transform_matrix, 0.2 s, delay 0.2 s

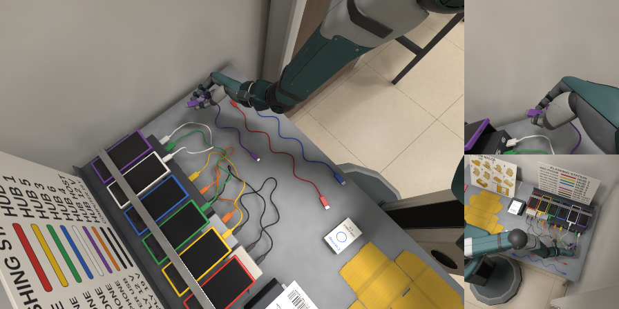R 641 378 137, 31 84 -44, 94 -34 0, 5, tips 13 31 125, 16 56 127, 6 45 63. Base. Camera 294 502 719, 27 -16 -95, -64 -77 -5
matrix: 0.152 0.939 0.308 0.641 0.410 -0.344 0.845 0.378 0.899 -0.002 -0.438 0.137; gripper: 0.005; thumb: 0.013 0.031 0.125; index: 0.016 0.056 0.127; middle: 0.006 0.045 0.063
base: 0.000 0.000 0.000

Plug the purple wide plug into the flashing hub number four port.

matrix: 0.153 0.942 0.299 0.626 0.422 -0.335 0.842 0.376 0.894 -0.003 -0.449 0.147; gripper: 0.000; thumb: 0.015 0.045 0.121; index: 0.018 0.043 0.123
